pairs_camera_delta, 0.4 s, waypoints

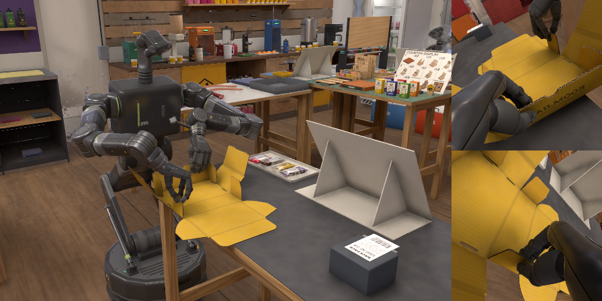R -150 157 1353, 8 98 20, 89 -16 42, 0, tips 16 39 124, 25 50 126, 5 53 125, -11 46 118, -28 49 109. L -127 74 1595, -20 98 6, -44 -14 89, 0, tips 17 -40 124, 22 -52 126, 6 -51 125, -12 -49 122, -27 -49 109. Base. Camera 643, -2 -95 -32

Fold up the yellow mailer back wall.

R: position x=+14 y=-3 z=+9 rotation rx=+0.0 ry=-0.1 rz=+0.1 thumb thumb_x=-2 thumb_y=+22 thumb_z=-9 index index_x=-5 index_y=-14 index_z=-7 middle middle_x=+0 middle_y=-6 middle_z=-3 ring ring_x=-1 ring_y=+3 ring_z=+2 little little_x=+0 little_y=+0 little_z=+0 | L: position x=+19 y=-4 z=+3 rotation rx=+5.8 ry=-1.2 rz=+2.5 thumb thumb_x=+4 thumb_y=-36 thumb_z=-21 index index_x=-3 index_y=+22 index_z=-11 middle middle_x=-1 middle_y=+9 middle_z=-5 ring ring_x=+1 ring_y=+8 ring_z=-5 little little_x=+0 little_y=+0 little_z=+0 | base forward=+0 left=+0 turn_left=+0.0
